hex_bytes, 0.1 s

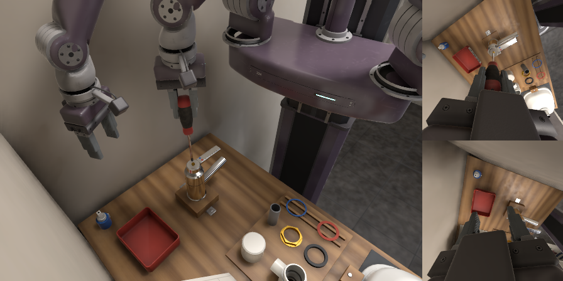R -249 427 420, -1 100 0, 29 0 96, 56. L -68 381 470, 0 100 0, 100 0 7, 29. Base. Camera 725, -2 71 70, 100 3 0

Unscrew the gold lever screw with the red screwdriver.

800800800800800800671800800800800800800FFF800800800
